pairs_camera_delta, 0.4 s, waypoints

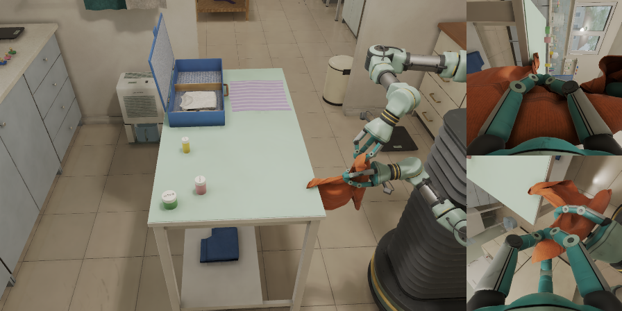R 436 2 1304, -50 77 40, 86 47 17, 0, tips 0 -5 145, 7 1 147, -5 9 148. L 419 78 1371, -99 11 2, -5 -31 -95, 0, tips 0 4 148, 4 -4 148, -7 -3 149. Base. Camera 1855, -1 -75 -66

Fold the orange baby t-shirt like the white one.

R: position x=+6 y=-6 z=-4 rotation rx=+0.0 ry=-0.1 rz=+0.1 grip=+47 thumb thumb_x=+0 thumb_y=+27 thumb_z=-21 index index_x=-37 index_y=-19 index_z=-38 middle middle_x=+36 middle_y=-28 middle_z=-40 | L: position x=+17 y=+0 z=+6 rotation rx=+0.1 ry=+1.2 rz=+0.1 grip=+55 thumb thumb_x=+0 thumb_y=-34 thumb_z=-26 index index_x=-38 index_y=+24 index_z=-41 middle middle_x=+39 middle_y=+22 middle_z=-41 | base forward=+0 left=+0 turn_left=+0.0
